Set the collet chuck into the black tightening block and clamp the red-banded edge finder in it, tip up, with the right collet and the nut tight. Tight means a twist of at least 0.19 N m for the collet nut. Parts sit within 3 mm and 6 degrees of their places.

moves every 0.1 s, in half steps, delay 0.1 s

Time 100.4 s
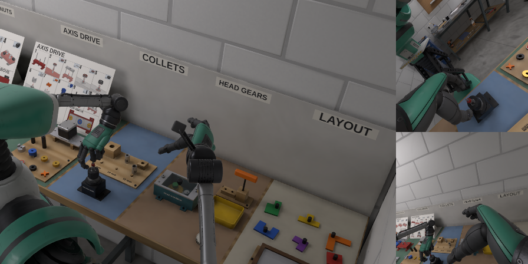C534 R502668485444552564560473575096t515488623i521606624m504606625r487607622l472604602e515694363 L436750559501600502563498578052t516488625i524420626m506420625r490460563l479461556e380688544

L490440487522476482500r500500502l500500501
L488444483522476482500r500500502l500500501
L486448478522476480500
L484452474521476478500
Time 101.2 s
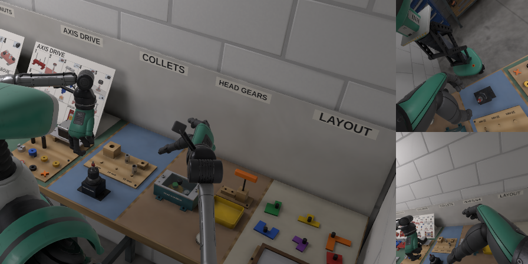C534 R502668485444552564560474575096t515488623i521606624m504606625r487607622l472604602e515694363 L431728551522591535528459587052t515487624i524420626m506420625r490460566l478461560e350676539

L489488485507492491500
L498498496501498497500
hold
hold
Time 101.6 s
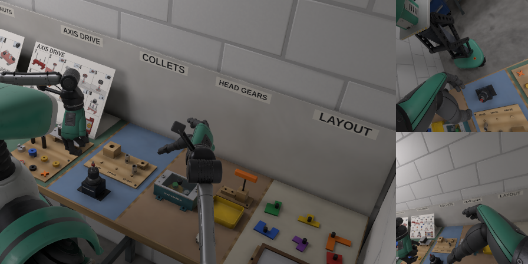C534 R502668485444552564560473575096t515488623i521606624m504606625r487607622l472604602e515694363 L429724548527586543518452586052t515487624i524420626m506420625r490460566l478461560e343673535

hold
hold
hold
hold
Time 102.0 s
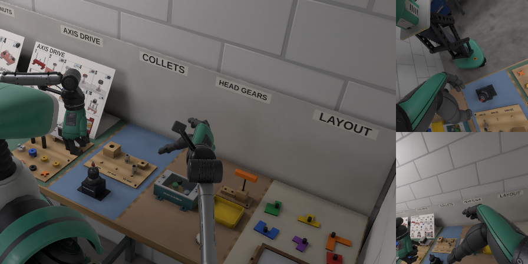C534 R502668485444553564560473575096t515488623i521606624m504606625r487607622l472604602e515694363 L429725548527587542518453586052t515487624i524420626m506420625r490460566l478461560e343673535

hold
hold
hold
hold
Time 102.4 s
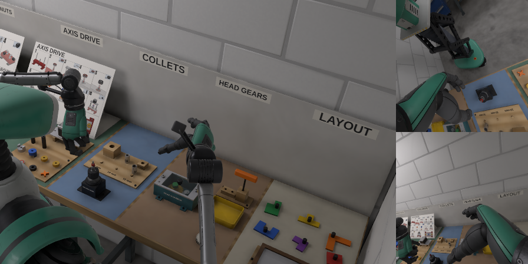C534 R502668485444553564560473575096t515488623i521606624m504606625r487607622l472604602e515694363 L429725548527587542518453586052t515487624i524420626m506420625r490460566l478461560e343673535

hold
hold
hold
hold
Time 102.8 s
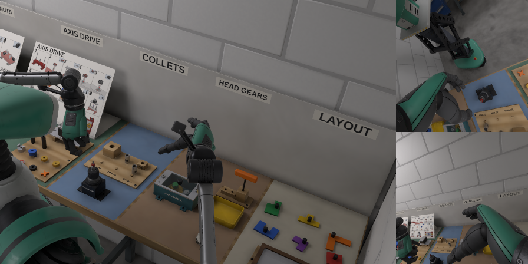C534 R502668485444553564560473575096t515488623i521606624m504606625r487607622l472604602e515694363 L429725548527587542518453586052t515487624i524420626m506420625r490460566l478461560e343673535

done
